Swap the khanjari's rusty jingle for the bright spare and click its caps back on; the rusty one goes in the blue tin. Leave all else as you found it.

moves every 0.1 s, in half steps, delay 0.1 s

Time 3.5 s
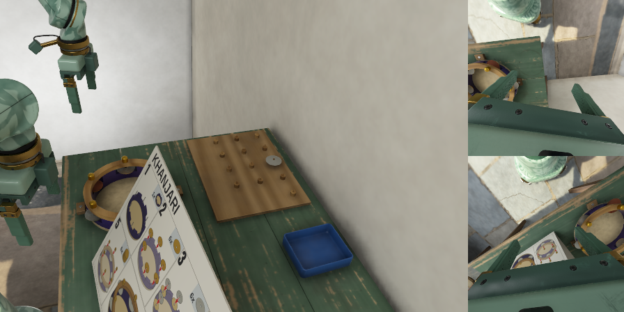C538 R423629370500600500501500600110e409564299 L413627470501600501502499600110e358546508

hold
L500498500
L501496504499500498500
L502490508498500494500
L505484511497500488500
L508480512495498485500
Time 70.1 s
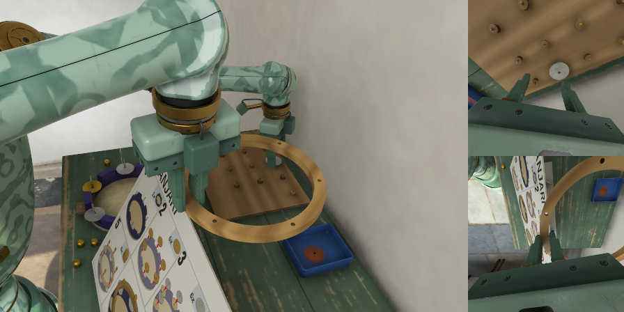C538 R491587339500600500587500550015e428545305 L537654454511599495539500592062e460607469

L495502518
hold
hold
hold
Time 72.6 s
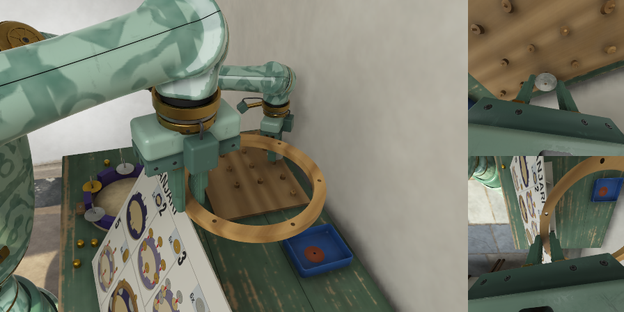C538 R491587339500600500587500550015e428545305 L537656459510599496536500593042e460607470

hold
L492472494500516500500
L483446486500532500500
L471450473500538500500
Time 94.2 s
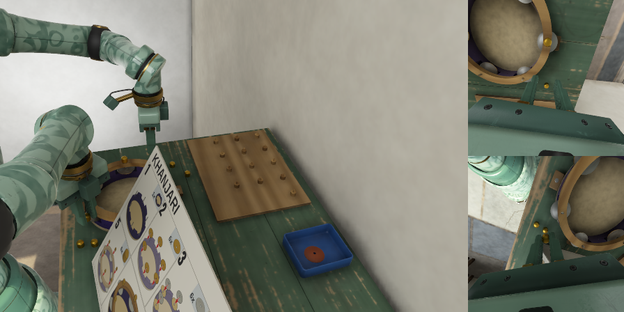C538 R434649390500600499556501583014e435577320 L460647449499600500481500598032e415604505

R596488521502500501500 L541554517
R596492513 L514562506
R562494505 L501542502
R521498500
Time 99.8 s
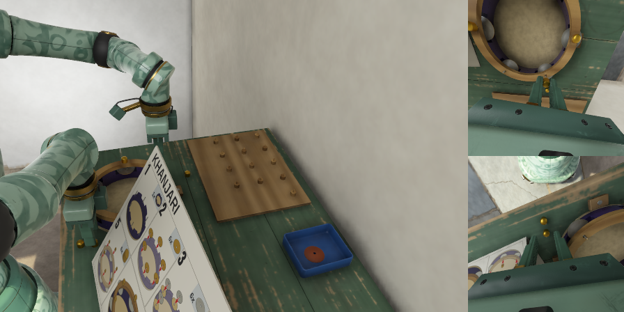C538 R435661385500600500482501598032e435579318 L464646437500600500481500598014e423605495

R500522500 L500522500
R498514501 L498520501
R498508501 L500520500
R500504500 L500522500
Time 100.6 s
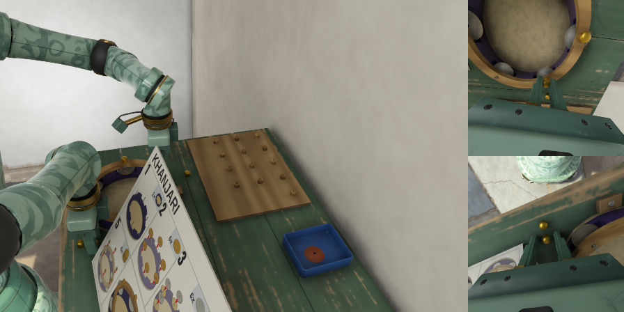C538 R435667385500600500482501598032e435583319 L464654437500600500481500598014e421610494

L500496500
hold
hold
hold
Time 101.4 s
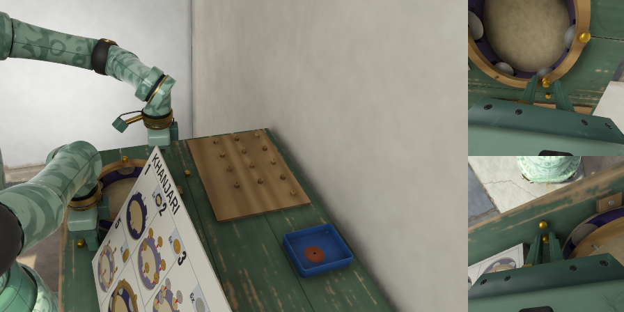C538 R435667385500600500482500598014e435583319 L465653437500600500481500598032e421609494

R499494498 L499494498
R499456498 L499474498
R499416502e498454488 L502456501500498500500e509478502
R495404518 L515466510500486500500
R490416536 L534486517500472500500
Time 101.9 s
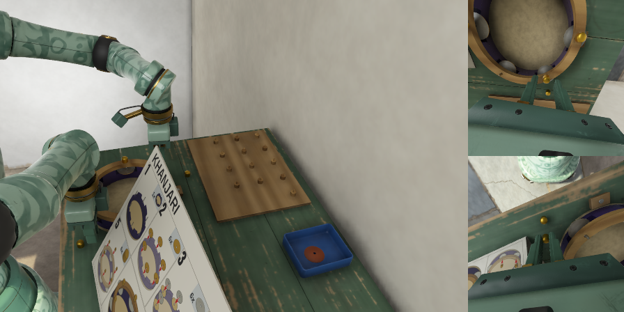C538 R435658385501600500482500598014e435578317 L465649437500600500481500598032e422606495

R485446569501498502500 L546498522500466500500
R482478587 L544500522500464500500
R485498561 L539500520500464500500
R492500523 L534502517502466499500
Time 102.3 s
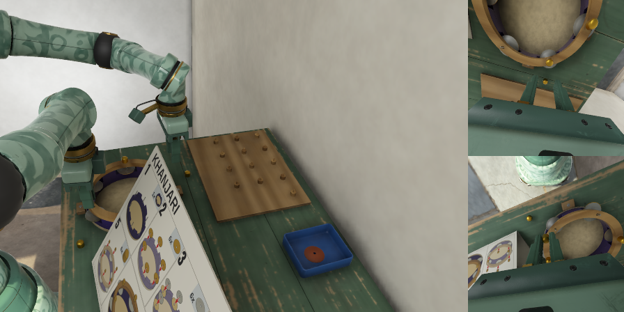C538 R433646398500600499481501598014e436572328 L473647441500600500459500591032e424604493

L527516513502466499500
L519532509499468498500
L510552505499478498500
L503558503
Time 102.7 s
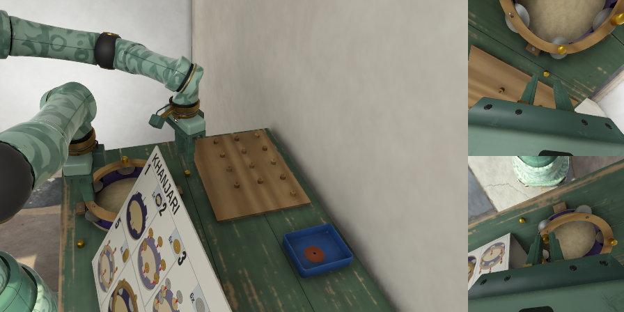C538 R432646401500600500481500598014e436572331 L479650444499600500438500578032e425604491

L500538500e491530492
L499512498e495516497
hold
hold
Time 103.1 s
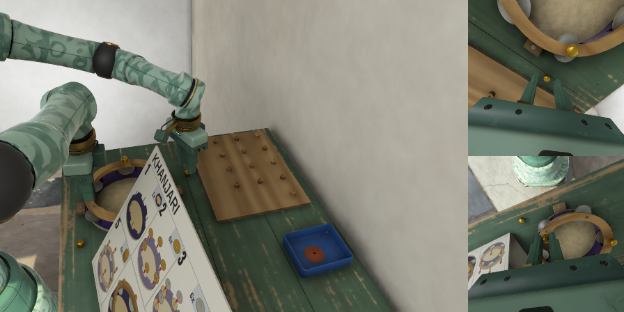C538 R432646401500600500481500598014e436572331 L480659444500600500435500576032e424609490

hold
R502512501 L499514504
R502526501 L500530508
R502528501 L500532506
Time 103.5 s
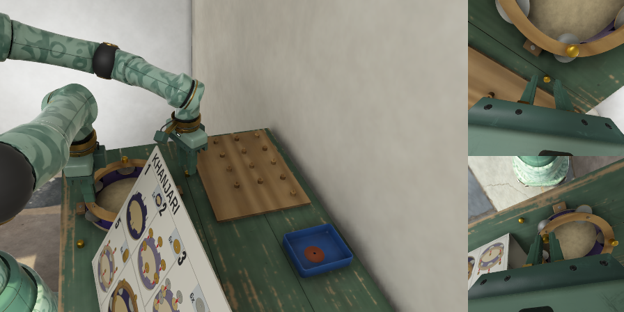C538 R432648401500600500481500598014e436573331 L480661445500600500435500576032e424610490

R501524502 L501522502
R498520501 L498514501
R498522499 L498508501
R500522500
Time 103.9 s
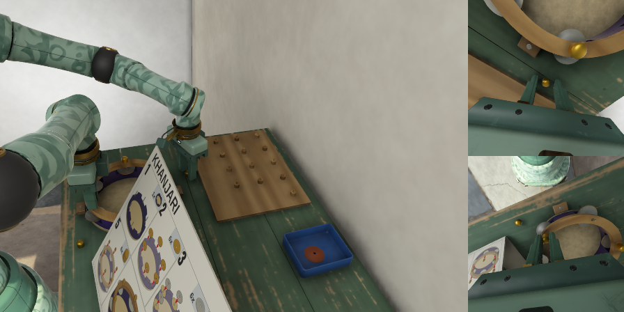C538 R432653401500600500481500598014e436576332 L480666445500600500435500576032e422612490

R500520500
hold
hold
R500504500
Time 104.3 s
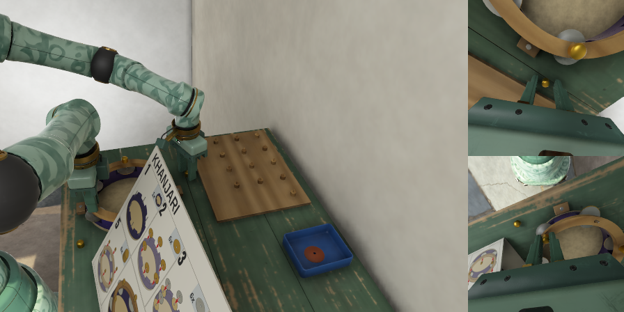C538 R432655401500600500481500598014e436577332 L480666445500600500435500576032e422613490

R500498500
R500496500
hold
hold
R500496500500500500518 L499500498500500500468
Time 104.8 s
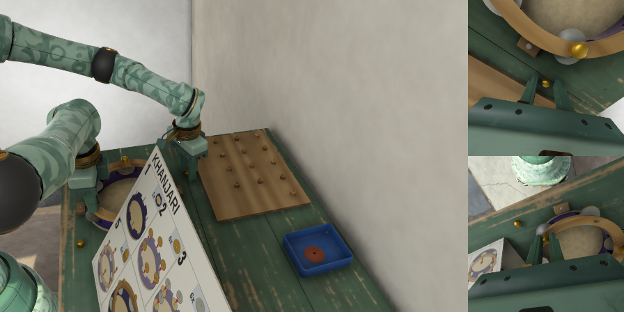C538 R432655401500600500481500598014e436577332 L480666445500600500435500576032e422613490

hold
hold
L498498501
R498486501 L498476501
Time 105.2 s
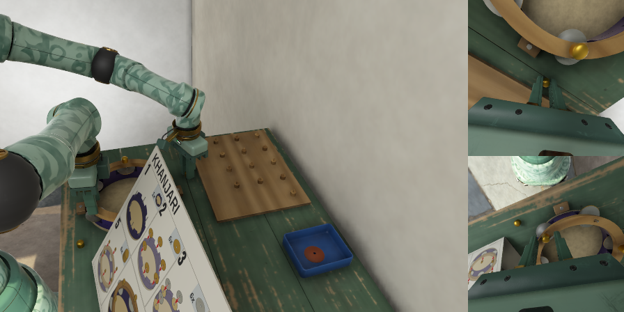C538 R433655401500600500481500598032e436577332 L480666445500600500435500576014e422613489

R498464501 L498434501
R492456479 L498408494
R483466442 L495408485
R479494421 L489432464
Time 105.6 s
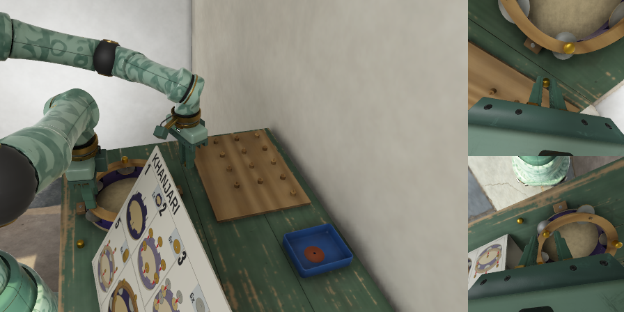C538 R432649400500600500481500598032e436573330 L480654445501600500435501576014e424607491

R479526423 L483464436
R483552444 L477488417
R493564475e499544484 L476496411e523502449
R498552494 L476498411e519504446
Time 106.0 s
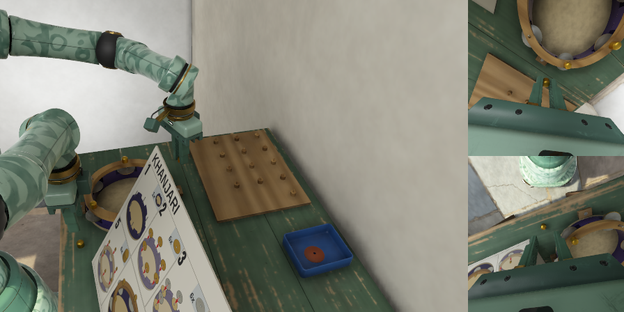C538 R428653385500600500481500598032e434574317 L477645433500600500435500576014e429601486

R498526501 L476500411e519502444
L480498433
L488498468
hold
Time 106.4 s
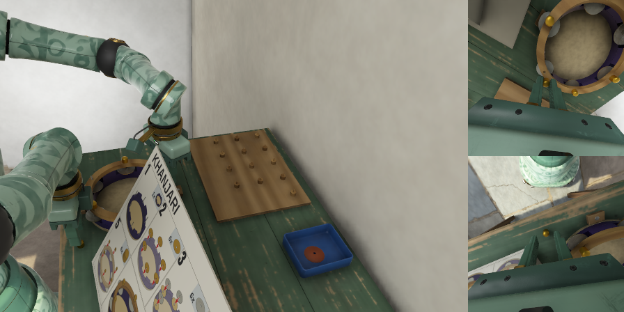C538 R427660384500600500481500598032e435579317 L472645415500600501435500576014e433601475

hold
L500500500
hold
hold
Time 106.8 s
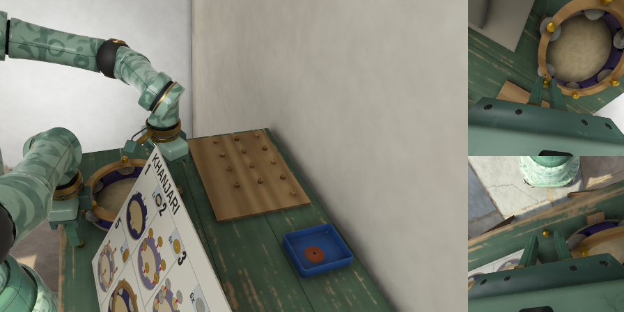C538 R427660384500600500481500598032e435579317 L472645415500600500435500576014e433601475

hold
hold
hold
R502514499 L501510502
R502530499 L501522502
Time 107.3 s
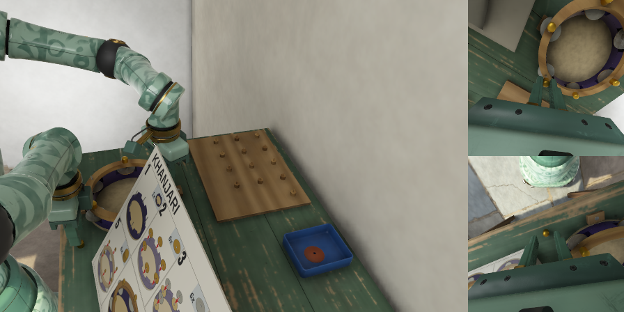C538 R428660384500600500481500598032e435579317 L472645414500600500435500576014e433601475

R500532500 L501526502
R500522500 L500522500
R499514498 L498520501
R499508498 L498522501
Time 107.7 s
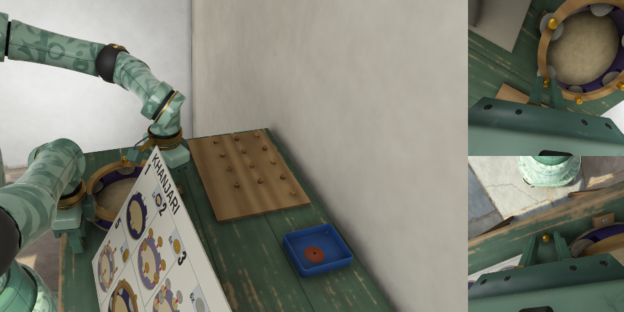C538 R428666384499600500481500598032e435583318 L472651415500600500435500576014e432604475

R500504500 L498522501
L500518500
L500514500
hold
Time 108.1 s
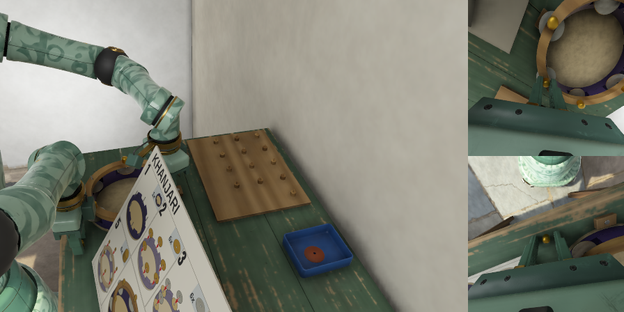C538 R428667384500600500481500598032e435583318 L472653415501600500435500576014e431606474

R500500500500502500500 L500504500
R500498500 L500496500
L500494500
hold
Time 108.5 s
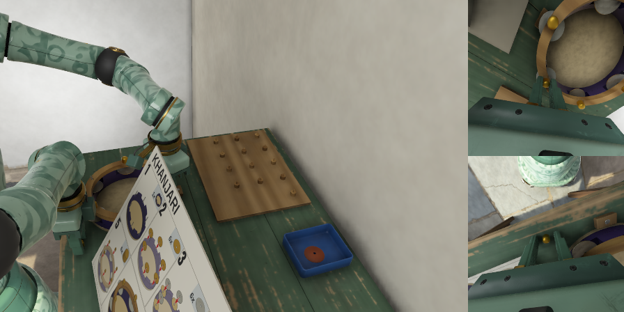C538 R428667384500600500482500598032e435584318 L472654415500600500435500576014e431606474

hold
hold
hold
R500500500500500500468 L498496501500500500518
hold
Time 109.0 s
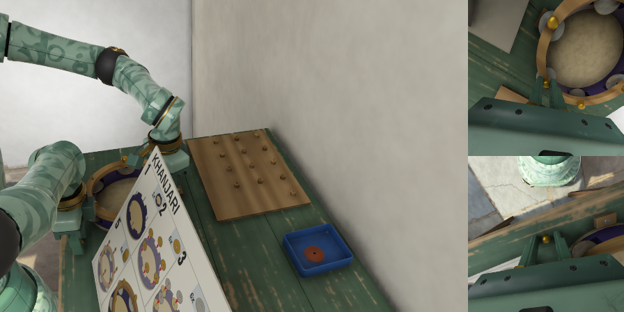C538 R428667384500600500482500598032e435583318 L472653415500600500435500576014e431606475

hold
hold
R498492499 L500496500
R498456499 L500472500
R499416502 L497446505500500500528e509472508
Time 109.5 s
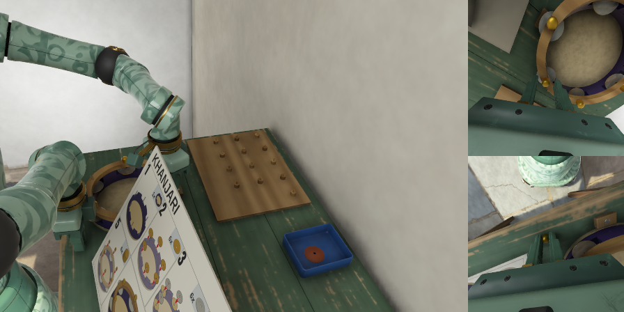C538 R428666384500600500482500598014e435583318 L472653415500600500435500576032e432605475

R495404518 L491444534
R493418540 L484458565
R493448573 L480468585
R491478597 L477474592
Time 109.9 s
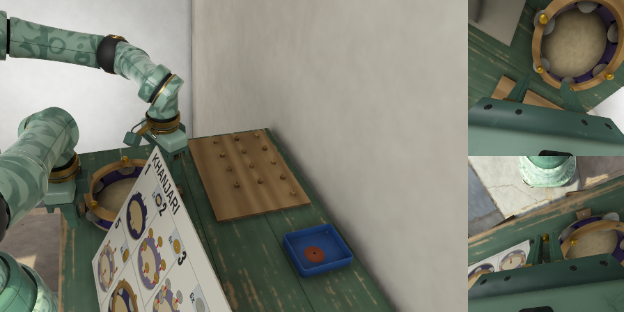C538 R427649388500600500482500598014e435572319 L471643421501600500435500576060e431600482

R490496607 L479476592e462484576
R489500610 L479474592e458488571
R488500608 L477476590e457486565
R489500602 L477476592e452484564
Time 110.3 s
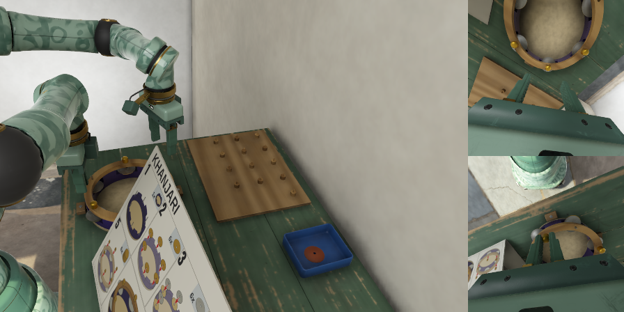C538 R426646409500600499482501598014e436572340 L466637440501600500435501576060e424596498

R494500564 L477476592
R499500523 L479478583
L486484552
L495494518
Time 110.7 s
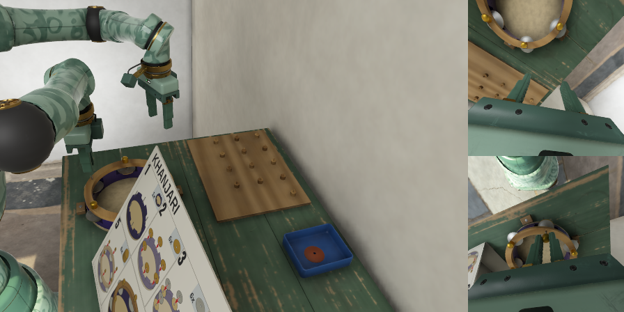C538 R425646423500600499482501598014e434574354 L462632460501600499435501576060e413593511

R499500498
hold
hold
R502512499
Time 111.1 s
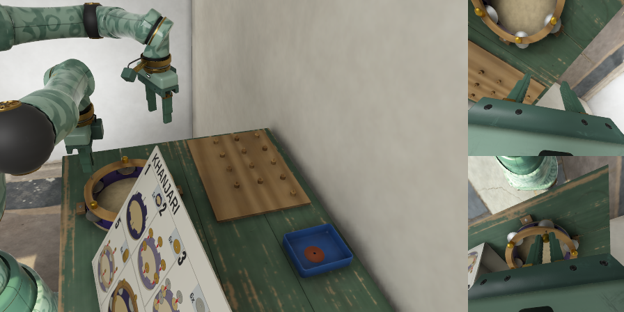C538 R425646423500600500482500598014e434574354 L461632462500600500435500576060e412592513

R504524501
R504526501
R502520499
R498520501
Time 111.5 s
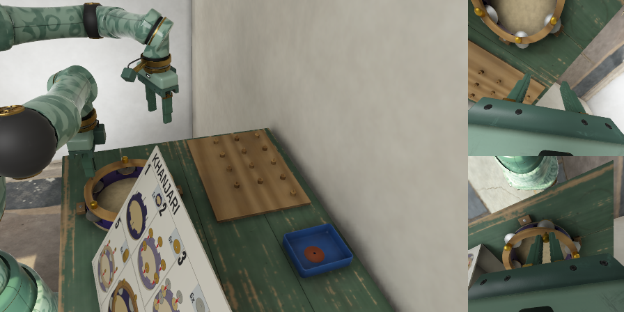C538 R426650423500600500482500598014e434576354 L461632462500600500435500576060e412592513

R498522501
R500522500
R500518500
R502516499e501518498
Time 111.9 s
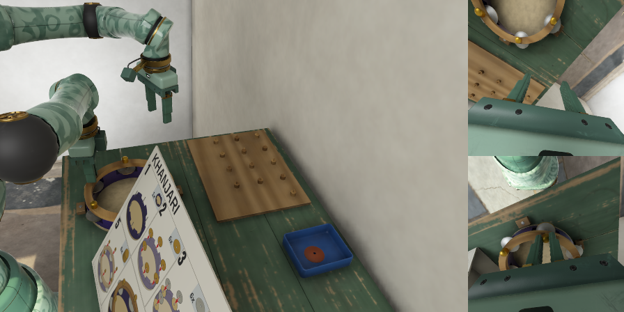C538 R426654423500600500482500598014e434578355 L461631462500600500435500576060e412592513

R502512499
R502502499
R500494500
hold
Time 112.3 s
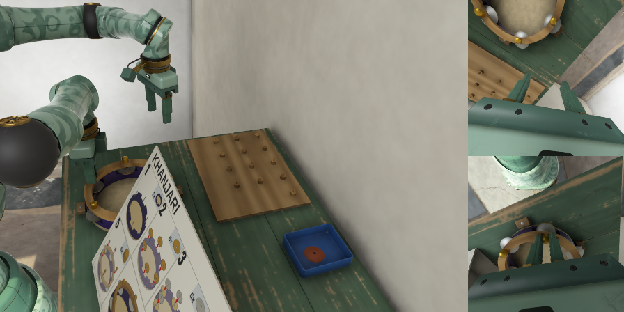C538 R426655423500600500482500598014e434580354 L461632462500600500435500576060e412592513

R500494500
hold
hold
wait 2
R499496498500500500518
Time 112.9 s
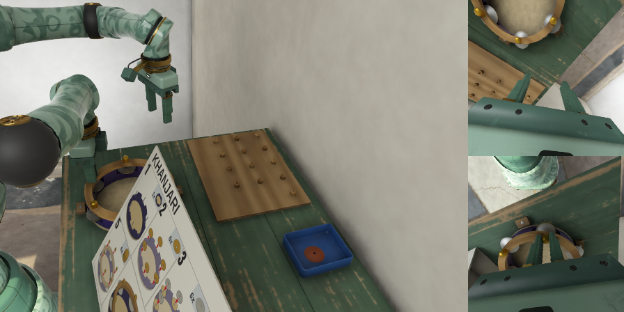C538 R426655423500600500482500598014e434580354 L461632462500600500435500576060e412592513

hold
hold
R498500501
R498496501
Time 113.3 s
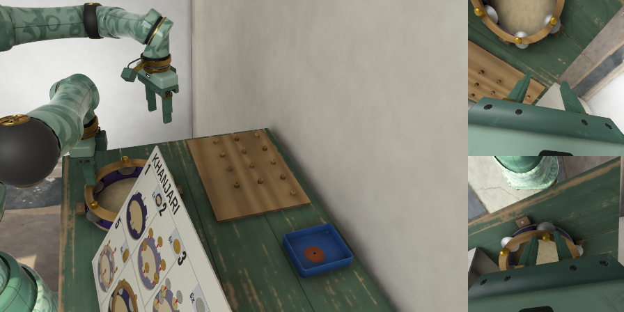C538 R426654423500600500482500598032e434579354 L461632462500600500435500576060e412592513

R498472501
R498444494500500500528
R495434464
R490438432
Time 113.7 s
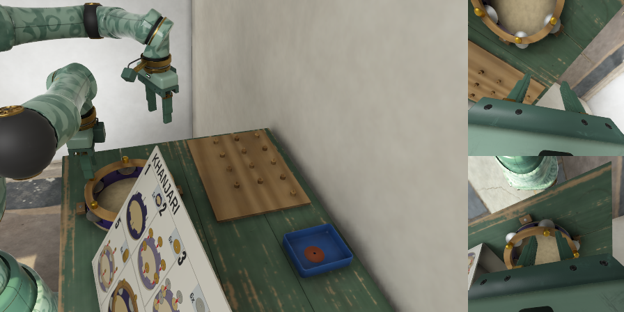C538 R426646422500600500482500598052e434575353 L461632462500600500435500576060e412592513

R488448410
R487456400
R486458396
R486460404e491476407
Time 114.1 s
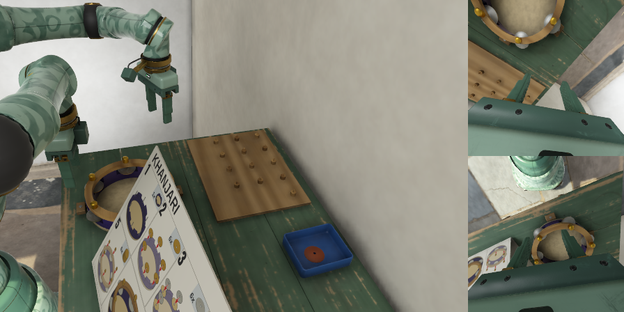C538 R423636403500600501482499598060e435567336 L461632462500600500435500576060e412592513

R490476438498498501500
hold
R499500498498500501500
hold
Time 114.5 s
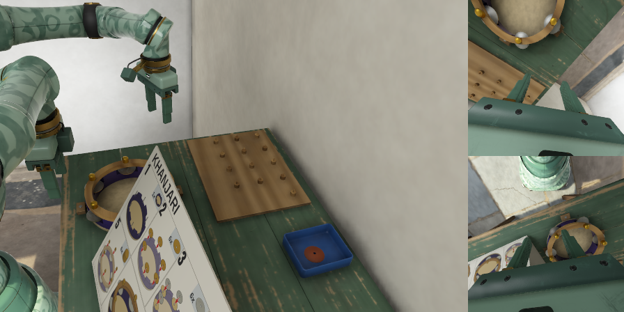C538 R421632393500600500481500598060e434563323 L461632462500600500435500576060e412592513

hold
hold
hold
hold
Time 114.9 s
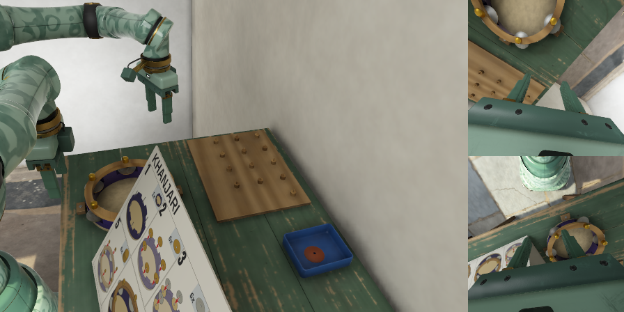C538 R422632393500600500482500598060e434563323 L461632462500600500435500576060e412592513

hold
hold
hold
hold
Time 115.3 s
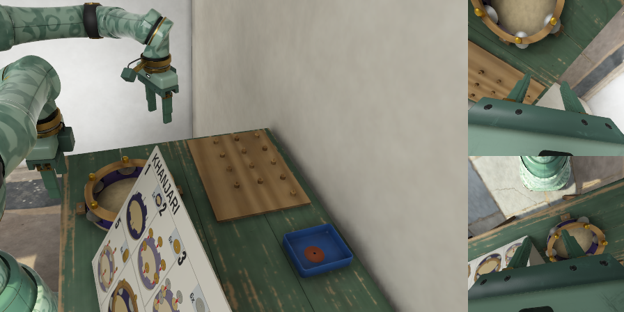C538 R422632393500600500482500598060e434563323 L461632462500600500435500576060e412592513

hold
hold
hold
hold
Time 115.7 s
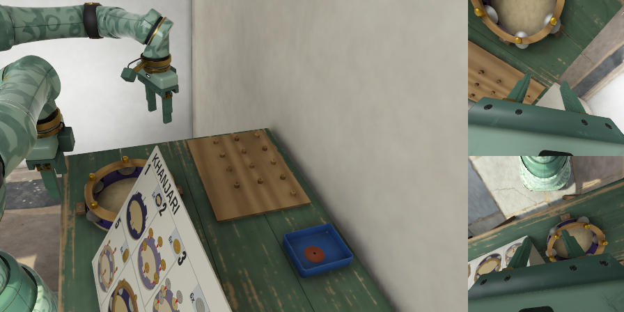C538 R422632393500600500482500598060e434563323 L461632462500600500435500576060e412592513

done
